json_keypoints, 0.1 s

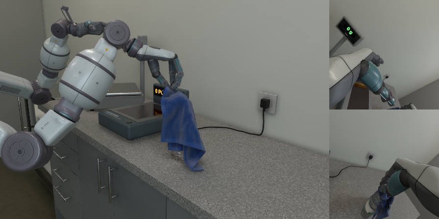R 946 -322 260, 34 -5 -94, 93 -16 34, 0, tips 23 47 154, 30 64 156, 6 61 152. L 777 162 448, 47 -88 -11, -88 -47 0, 119, tips 21 13 152, 30 -130 154, 6 -130 154. Camera 644 -1240 446, 28 92 -27, 96 -29 2
{"right": {"points": [905.8, -315.7, 373.2, 936.9, -320.3, 256.9, 955.5, -323.5, 263.7], "thumb": [22.5, 47.0, 153.7], "index": [30.2, 64.5, 155.5], "middle": [5.6, 61.3, 151.6]}, "left": {"points": [720.8, 267.3, 460.8, 716.1, 129.3, 448.0, 838.5, 195.1, 448.3], "thumb": [21.4, 13.5, 151.9], "index": [29.9, -129.5, 153.6], "middle": [5.8, -130.1, 154.5]}}

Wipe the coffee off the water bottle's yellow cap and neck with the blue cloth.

{"right": {"points": [905.2, -312.2, 362.2, 936.1, -316.7, 245.9, 954.6, -319.9, 252.7], "thumb": [26.1, 81.3, 138.1], "index": [28.3, 38.9, 143.4], "middle": [6.1, 56.6, 148.8]}, "left": {"points": [720.9, 267.4, 460.7, 716.2, 129.4, 447.9, 838.6, 195.2, 448.2]}}
